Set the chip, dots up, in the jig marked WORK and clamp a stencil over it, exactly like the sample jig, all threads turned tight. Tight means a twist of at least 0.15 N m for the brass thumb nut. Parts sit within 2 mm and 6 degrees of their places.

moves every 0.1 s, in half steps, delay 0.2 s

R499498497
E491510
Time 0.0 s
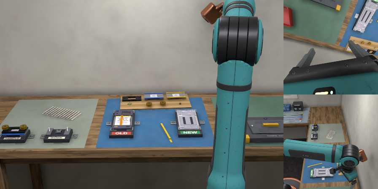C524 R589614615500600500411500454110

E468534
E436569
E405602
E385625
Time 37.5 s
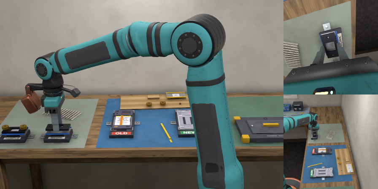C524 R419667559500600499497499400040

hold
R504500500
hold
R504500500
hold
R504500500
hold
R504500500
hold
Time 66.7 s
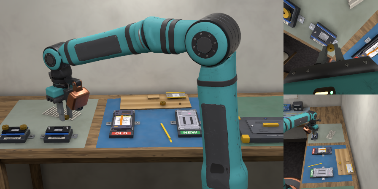C524 R428658558500600500568500574024

R501498499
R501500499
R501504499
R501508499
R503510500
R503512500
R503512500
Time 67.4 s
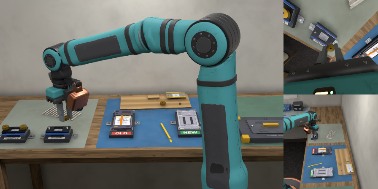C524 R428659558500600501568500574024

R501512499
R501512499
R501512499
R503512500
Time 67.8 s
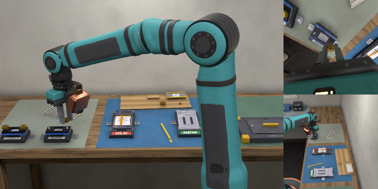C524 R428661558500600500568500574024

R503510500
R503510500
R501510499
R501512499
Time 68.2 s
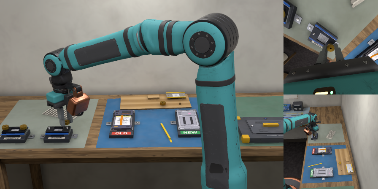C524 R428663559500600500568500574024

R501512499
R503512500
R503508500
R501496499
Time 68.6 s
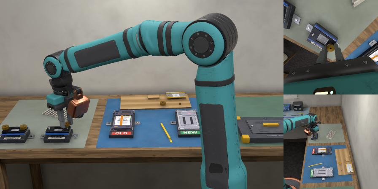C524 R428665558500600500568500574024

hold
hold
hold
hold
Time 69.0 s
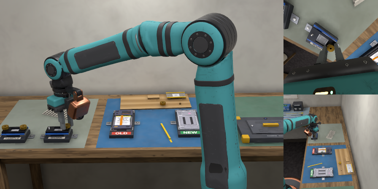C524 R428666558500600500568500574024

hold
R503498500500516500500
R503500500500546500500
R503500500500576500500
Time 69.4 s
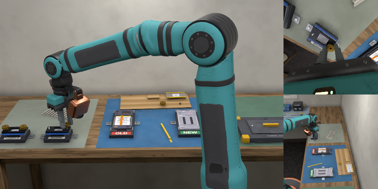C524 R428665558500600501568500574024

R503502500500596500500
R503502500500604500500
R503500499500606500500
R503500499499606502500
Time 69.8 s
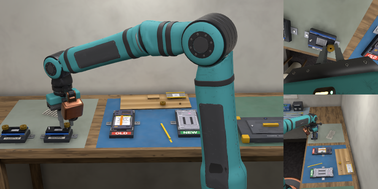C524 R428665558500600500592499538024

R502500499501606502500
R502500498502608502500
R502500500500608500500
R502500500500608500500
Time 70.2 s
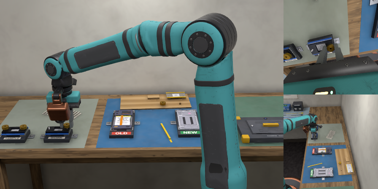C524 R428666558500600501599500484024

R502500499500608500500
R502500499501608502500
R503500501501608502500
R503500500501606501500
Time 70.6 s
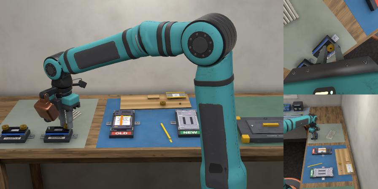C524 R428666558500600500575500433024

R503500500502606501500
R503500499502608501500
R503498499502608501500
R502498499502608501500
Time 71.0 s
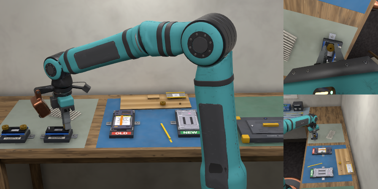C524 R428666559500600500528500404024

R502500498500608500500
R504500498500608502500
R504500499500608502500
R504498499501608502500
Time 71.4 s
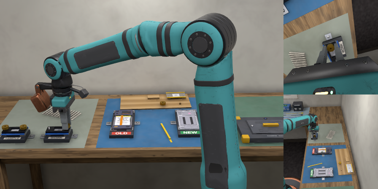C524 R428666559500600500479500402024

R504498498500608500500
R503500498500608500500
R503500497500606500500
R503498497500606500500
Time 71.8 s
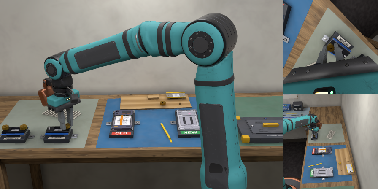C524 R428666559500600500430500428024

R504498498500606500500
R503500499500608500500
R503500499500608500500
R502498498500608500500
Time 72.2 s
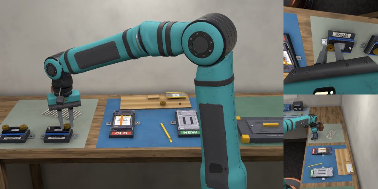C524 R428666559500600500403500476024

R502498498500608500500
R502500498500608500500
R501500498500608500500
R501500497500608500500
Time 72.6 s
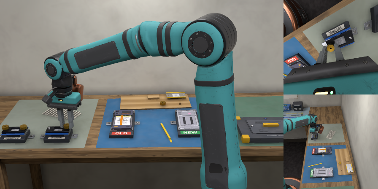C524 R428666559500600500408500538024

R502498499501608502500
R502498499501608502500
R501498499501608501500
R501500498500606500500
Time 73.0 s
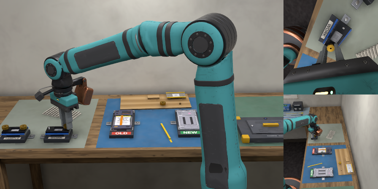C524 R428666559500600500437500577024

R501500498499606502500
R501498498499606502500
R502498498500608502500
R502498498500592500500
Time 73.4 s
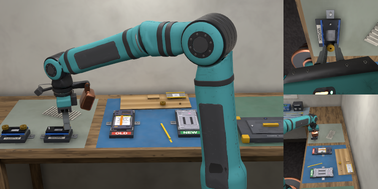C524 R428666559500600501487500599024

R502498498500562500500
hold
hold
hold
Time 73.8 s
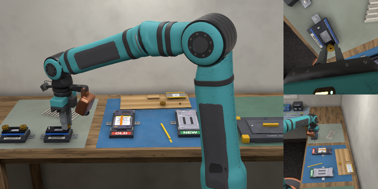C524 R428666559500600500532499595024

hold
hold
R502498499500456500510
R502498499500410500507
R502498499500370500500
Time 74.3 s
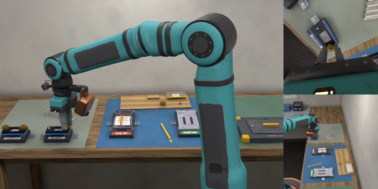C524 R428666559500600500535499594024

R502498500500350500500
R502498500500344500500
R502498500500340500500
R503496499500340500500
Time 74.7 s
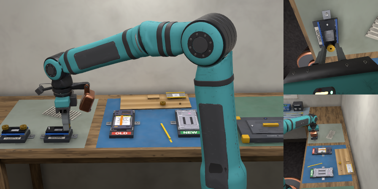C524 R428666558500600500473500596031

R503496499500340500500
R503496500500340500500
R503496501500340500500
R502498499500340500500
